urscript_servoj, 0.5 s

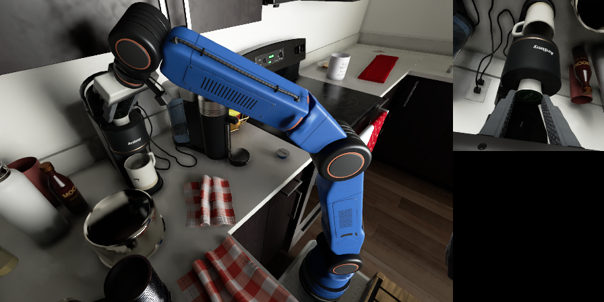R joints -47 13 50 -24 79 30, 851 402 305, 68 16 -71, -23 97 0, 48. Camera 266 524 574, 58 -51 -63, -68 -73 -4
servoj([-0.8278, 0.2214, 0.8640, -0.4120, 1.3855, 0.5235])
rq_move(160)

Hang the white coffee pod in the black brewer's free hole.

servoj([-0.8279, 0.2065, 0.9087, -0.4132, 1.3583, 0.5360])
rq_move(165)
